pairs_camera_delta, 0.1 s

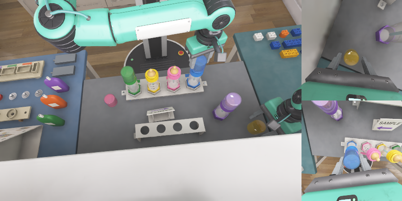R 174 -138 581, 8 38 92, -93 35 -6, 47. L 404 93 600, -8 44 89, -34 -85 39, 65. Base. Camera 672, -9 -38 -92

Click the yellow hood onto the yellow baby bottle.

R: position x=+1 y=+7 z=+18 rotation rx=-0.1 ry=+0.1 rz=-0.1 grip=-7 | L: position x=+2 y=+7 z=+16 rotation rx=-0.1 ry=+0.0 rz=-0.1 | base forward=+0 left=+0 turn_left=+0.0
